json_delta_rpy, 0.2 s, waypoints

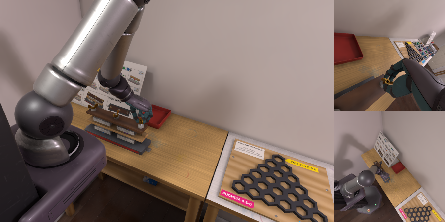R 433 -38 154, 1 -1 -100, 57 -82 1, 9, tips 16 32 124, 24 56 125, 6 57 125, -11 43 56, -22 42 51. Base. Camera -204 -398 700, 77 30 -56, 41 -91 8

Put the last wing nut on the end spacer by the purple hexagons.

{"arm": {"position": {"x": 0.0, "y": 0.1, "z": -3.5}, "grip": 0.00, "thumb": {"thumb_x": 0.9, "thumb_y": 10.0, "thumb_z": -2.4}, "index": {"index_x": -1.4, "index_y": -5.5, "index_z": -1.9}, "middle": {"middle_x": -0.5, "middle_y": -5.2, "middle_z": -2.5}, "ring": {"ring_x": -0.2, "ring_y": 0.3, "ring_z": -0.4}, "little": {"little_x": 0.7, "little_y": -0.8, "little_z": 0.8}}, "base": {"forward": 0.1, "left": -0.1, "turn_left": 0.0}}
